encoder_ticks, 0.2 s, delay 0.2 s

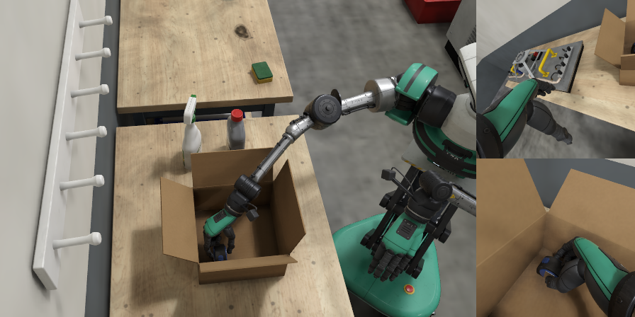R joints 98 38 -121 40 107 -30 48, 739 -407 59, 25 32 -91, 81 -59 1, 25, tips 15 19 124, 15 73 126, 6 44 74, -10 40 66, -22 39 60. L joints 99 12 -64 76 54 -97 54, 582 -11 297, 0 0 -100, -100 0 0, 96, tips 15 12 123, 21 -106 124, 4 -106 125, -13 -107 122, -28 -104 102. Torso joints 290. Camera 1262 8 1376, -50 -35 -79, -61 79 4
3159,2477,669,2501,3262,1705,2589,25,15,19,124,15,73,126,6,44,74,-10,40,66,-22,39,60,3169,2183,1321,2910,2662,939,2662,96,15,12,123,21,-106,124,4,-106,125,-13,-107,122,-28,-104,102,290

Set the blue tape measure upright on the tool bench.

3152,2474,672,2495,3264,1709,2587,14,15,26,124,15,65,126,6,44,75,-10,40,67,-21,39,60,3169,2183,1321,2910,2662,939,2662,96,15,12,123,21,-106,124,4,-106,125,-13,-107,122,-28,-104,102,290
